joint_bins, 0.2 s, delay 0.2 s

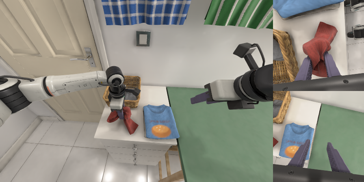R joints 92 72 -73 143 -103 90 69, 401 -255 1042, 50 0 -87, 0 -100 0, 51. L joints 79 25 -90 95 -100 86 -24, 453 79 862, 0 0 -100, -100 7 0, 29. Torso joints 372. Base. Head 0 45. Camera 151 0 1344, 71 0 -71, 0 -100 0

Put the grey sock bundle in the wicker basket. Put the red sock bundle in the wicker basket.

128 128 128 128 128 128 128 101 124 135 126 128 125 123 122 55 128 128 128 128 128 128
